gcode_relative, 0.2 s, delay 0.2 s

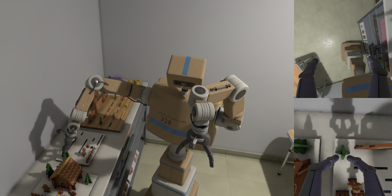R 408 -587 89, 8 -36 -93, -96 -29 3, 20, tips 0 -19 146, 0 18 146. L 399 187 400, 0 0 -100, 0 -100 0, 126, tips 0 75 146, 0 -74 147. Base. Camera 1103 314 1094, -76 -39 -51, -47 88 3

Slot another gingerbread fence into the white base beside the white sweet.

T1 G91 G1 X-20.2 Y-2.3 Z21.5 A0.9 B-0.3 C-3.7 S20.1
T2 G91 G1 X0.4 Y-0.1 Z-0.1
